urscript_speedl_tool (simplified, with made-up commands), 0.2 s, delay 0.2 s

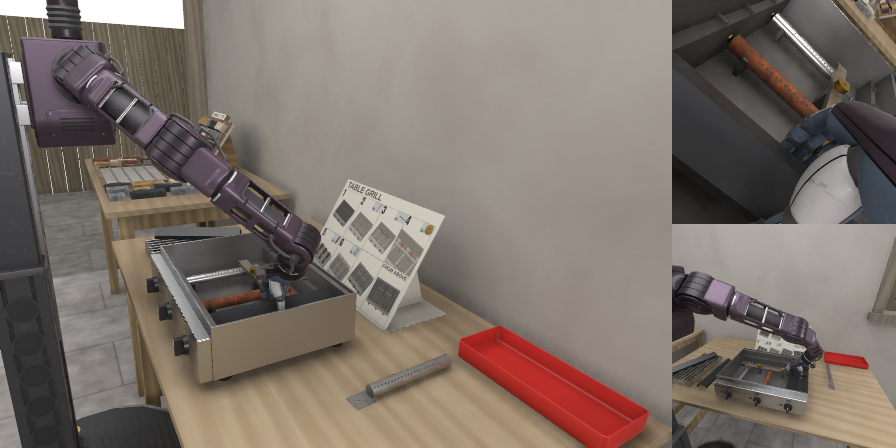R -115 469 869, 0 100 0, -51 0 86, 58, tips 13 3 105, 17 73 105, 3 75 105, -10 75 102, -23 68 92. Base. Camera 537, 1 31 95, 100 -3 0

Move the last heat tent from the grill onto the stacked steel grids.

speedl(in_tool([0.000, 0.000, 0.000, 0.00, 0.00, 0.00]), a=5)
rq_move(131)
set_thumb([0.003, 0.089, -0.008])
set_index([0.000, -0.030, -0.002])
set_middle([0.000, -0.005, -0.002])
set_ring([0.000, 0.000, 0.000])
set_little([0.000, 0.015, -0.001])
set_base([0.000, 0.000, 0.00])
